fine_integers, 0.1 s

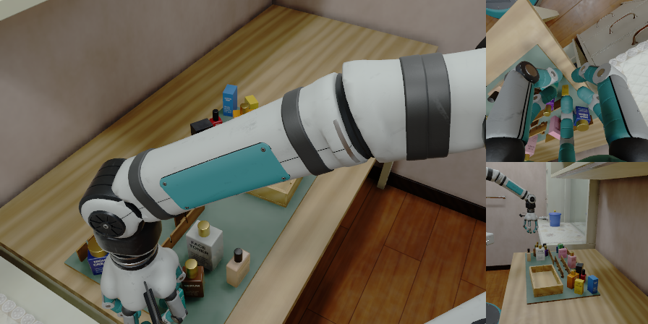R 356 422 934, 0 0 -100, 82 58 0, 31, tips 0 -24 146, 22 -7 146, 13 19 146, -14 19 146, -22 -7 146. Base. Camera 8 439 1545, 66 -32 -69, -43 -90 1
35573,42219,93353,-14392,-27889,-9,3056,0,-2369,14618,2219,-713,14630,1324,1890,14619,-1368,1858,14631,-2205,-722,14628,0,0,0

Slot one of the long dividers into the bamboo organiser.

35437,42247,93288,-14393,-27888,0,3108,0,-2383,14622,2249,-734,14644,1336,1925,14633,-1424,1885,14651,-2242,-722,14643,244,-96,-1
